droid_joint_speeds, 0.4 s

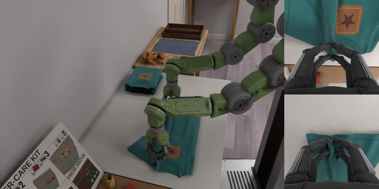R joints -11 -10 49 50 146 107 -14, 485 -117 14, 1 0 -100, -99 15 -1, 2, tips 18 -10 145, 18 7 144, -18 10 145, -18 -9 145. L joints 9 13 29 52 39 -116 15, 559 274 54, 0 0 -100, -97 25 0, 0, tips 19 7 145, 18 -8 145, -18 -8 145, -18 8 145. Torso joints 778. Base. Camera 538 1052 916, 8 -82 -57, -100 -6 -5

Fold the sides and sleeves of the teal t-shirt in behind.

[-0.01, -0.03, 0.01, 0.02, 0.00, 0.01, 0.00, 1.00, 0.000, 0.063, -0.042, 0.000, -0.083, -0.065, 0.000, -0.082, -0.065, 0.000, 0.083, -0.067, 0.00, 0.00, 0.00, 0.00, 0.00, 0.00, 0.00, 1.00, 0.000, 0.000, 0.000, 0.000, 0.000, 0.000, 0.000, 0.000, 0.000, 0.000, 0.000, 0.000, 0.000, 0.000, 0.000, 0.000]
